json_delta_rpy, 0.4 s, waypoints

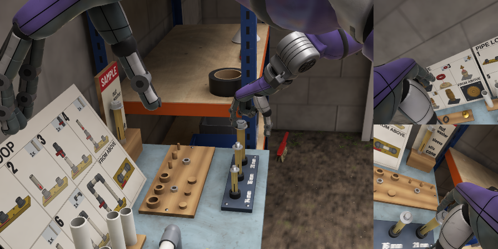R 339 -524 125, 0 0 -100, 72 -69 0, 52, tips 15 2 124, 15 95 125, 7 44 74, -10 40 66. L 603 4 448, 0 0 -100, -100 0 0, 96, tips 15 12 123, 21 -106 124, 4 -106 125, -13 -107 122. Base. Camera 527 356 597, -4 -89 -45, -99 8 -7

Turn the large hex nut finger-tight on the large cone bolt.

{"right": {"position": {"x": -0.6, "y": -10.7, "z": 0.1}, "rotation": {"roll": 0.0, "pitch": 0.0, "yaw": -0.1}, "grip": 0.53, "thumb": {"thumb_x": 0.1, "thumb_y": 0.0, "thumb_z": 0.0}, "index": {"index_x": -0.3, "index_y": -2.8, "index_z": 0.9}, "middle": {"middle_x": 0.0, "middle_y": 0.0, "middle_z": 0.1}, "ring": {"ring_x": 0.0, "ring_y": 0.0, "ring_z": -0.6}}, "left": {"position": {"x": -0.1, "y": -0.1, "z": 0.0}}}
